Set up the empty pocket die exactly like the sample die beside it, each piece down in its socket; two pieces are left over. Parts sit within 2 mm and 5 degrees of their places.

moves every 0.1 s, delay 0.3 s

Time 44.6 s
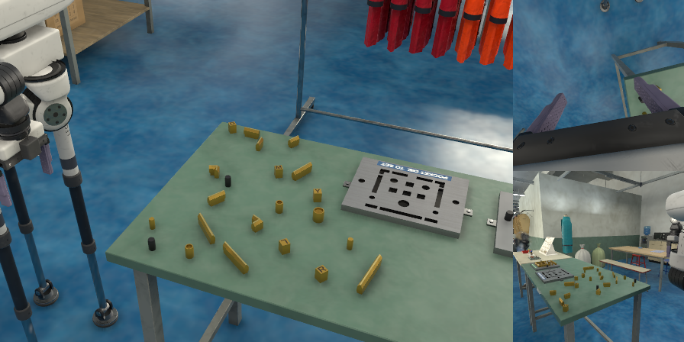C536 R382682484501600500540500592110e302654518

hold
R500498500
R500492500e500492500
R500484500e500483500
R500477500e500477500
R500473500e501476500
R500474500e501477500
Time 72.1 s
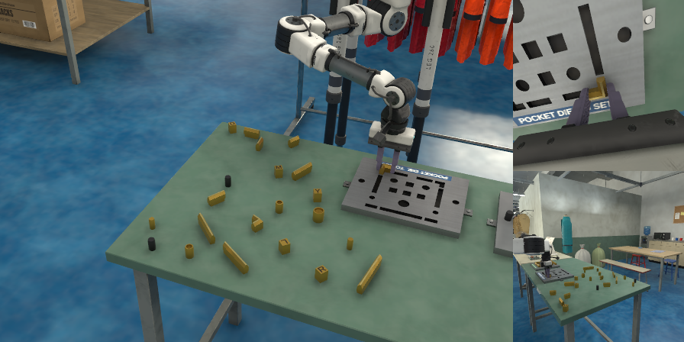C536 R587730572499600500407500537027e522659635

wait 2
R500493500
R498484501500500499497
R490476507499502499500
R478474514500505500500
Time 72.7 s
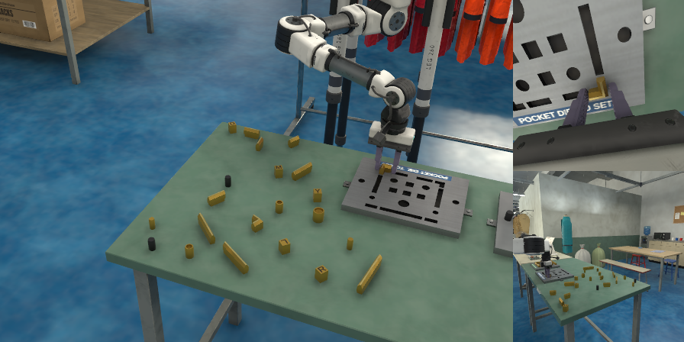C536 R587730572500600500407500537034e522659635

R463479524500508500500e480485540
R450487532500510500500e477489553
R443494537501511500500e477495562
R442498538501512500500e482499563
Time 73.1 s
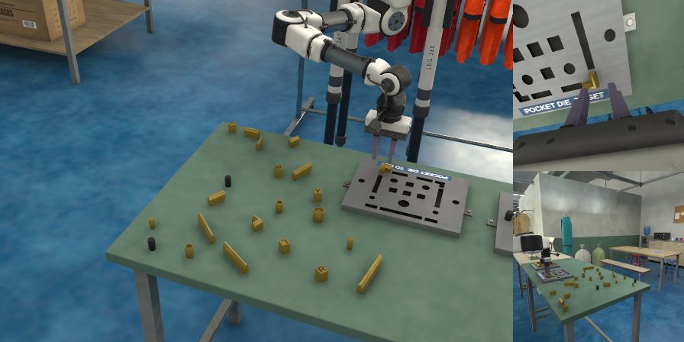C536 R580720576500600499409500541031e516654645

R443500537501512500500e486499565
R444501537501512500500e492500561
R446502535501511500500e497499556
R450504532500510500500
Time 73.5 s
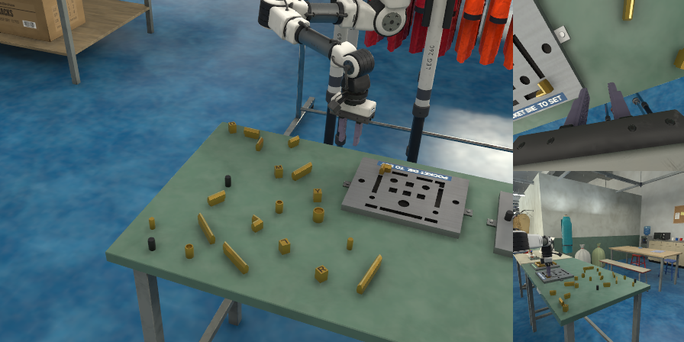C536 R556717591500600499417500556031e508653672

R459509527500508500500
R469513521500507501500
R481515512501504501500
R490514506501502500500
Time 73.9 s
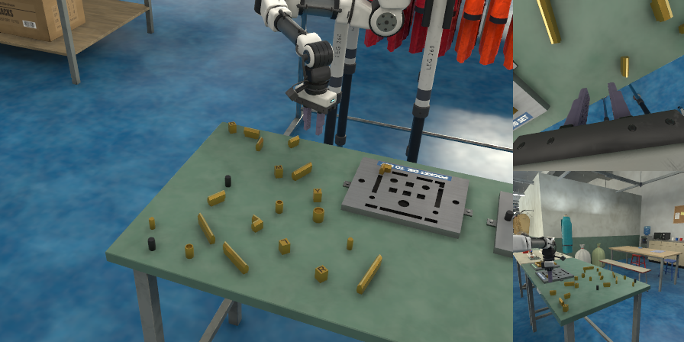C536 R533719605501600499427501569031e507654694

R496508502e500500502
hold
hold
hold
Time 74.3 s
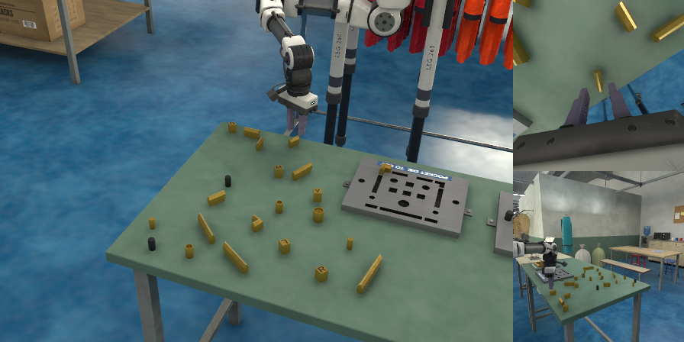C536 R526725610500600500431500572031e508657699

R499503498500502500500
R498506497500503500500
R499511497500503500500
R499515498
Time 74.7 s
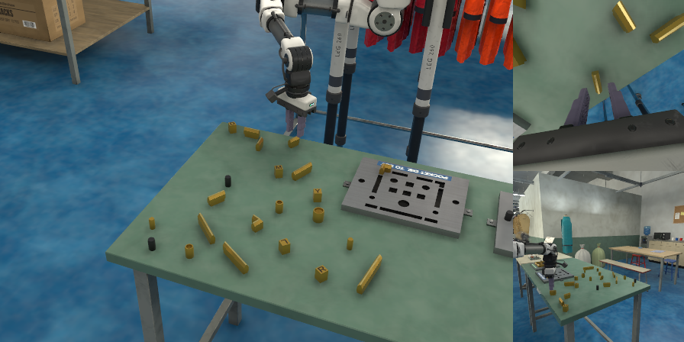C536 R526725610500600500431500573031e507656698

R500514499
R500511500500500500469
R500507501
hold
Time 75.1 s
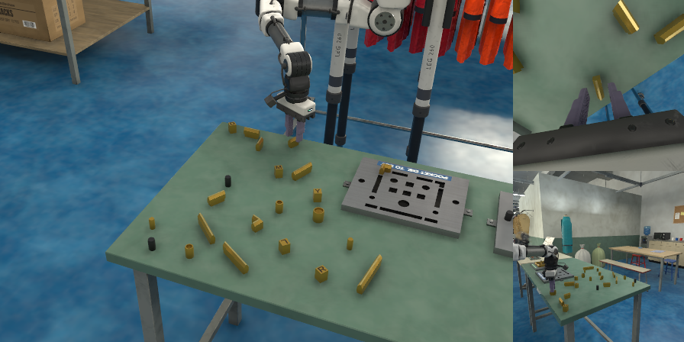C536 R525730609500600500434500575031e507660697

R500501500
hold
hold
hold
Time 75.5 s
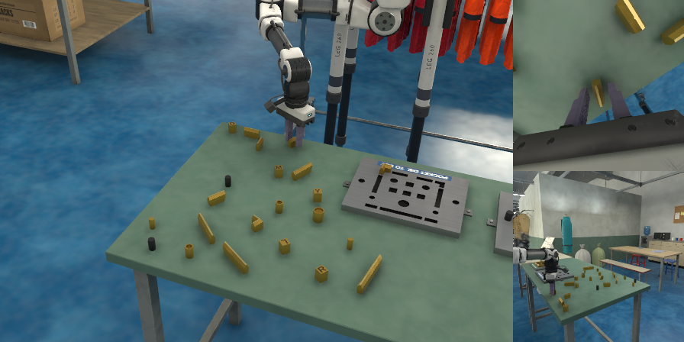C536 R525732609500600500434500575019e507661697

hold
R500493500
R500484499500501500500
R503473495500503500500e500485497
R507466487500505500500e500480487
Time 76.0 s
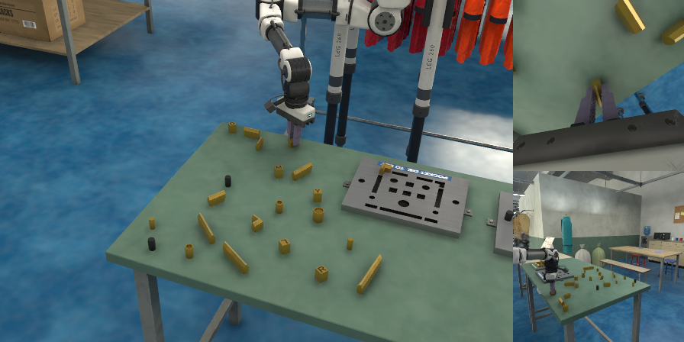C536 R525732609500600500434500575011e507660697

R517467471500511500500e499481467
R526474455500518500500e499486450
R531484445500522501500e502490438
R533494442500524500500e507496433
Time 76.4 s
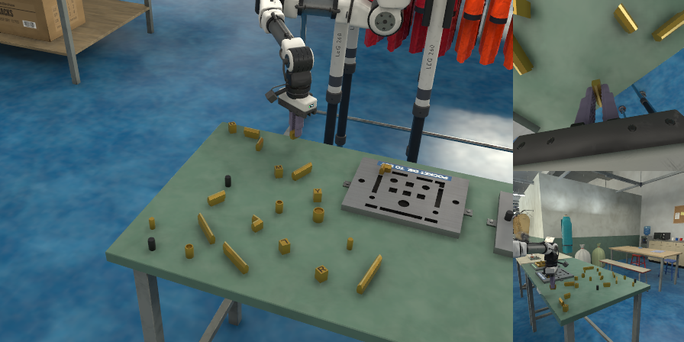C536 R527720605500600500438500579011e507653691

R534498440499525500500e512499433
R534500440499525500500e517499435
R534500441499524500500e522500437
R534500441499524501500e527500439
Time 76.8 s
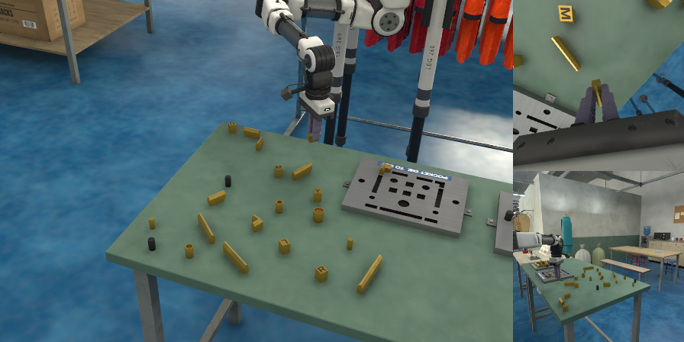C536 R541715582501600501468499595011e510651663

R533500440499524501500e532503440
R533502441499524500500e536505443
R530508447499522500500e536507451
R525513455499519500500e533509461
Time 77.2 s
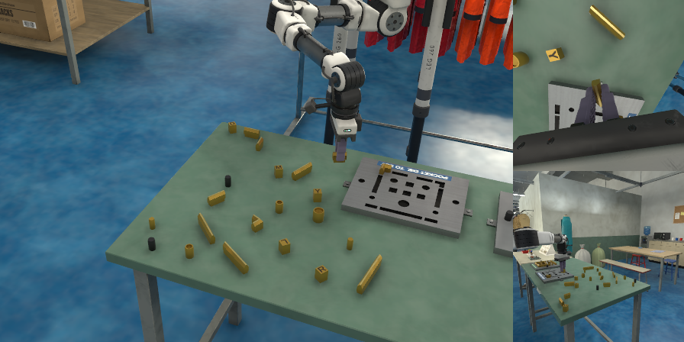C536 R557714557500600500503500600011e522651637

R517520469499513500500e525512472
R509524482499507501500
R502521492499503501500
R500514498
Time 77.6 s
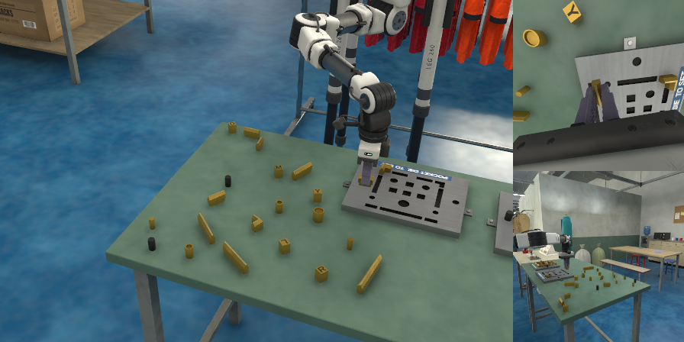C536 R569718536501600500533499594011e536655619

hold
hold
R499500500
hold
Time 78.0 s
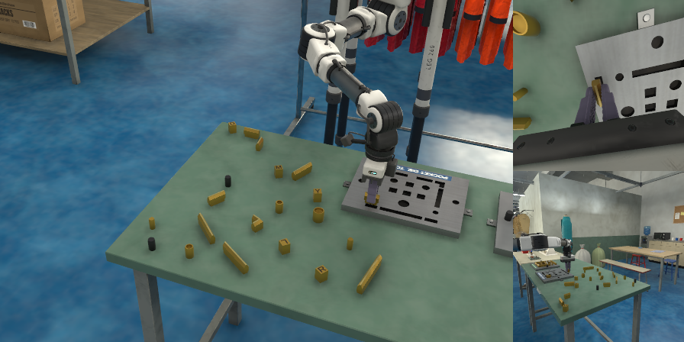C536 R571726533500600500537500593011e537658617

hold
R501501501
R502503502
R501504501
R500504500
R500504500
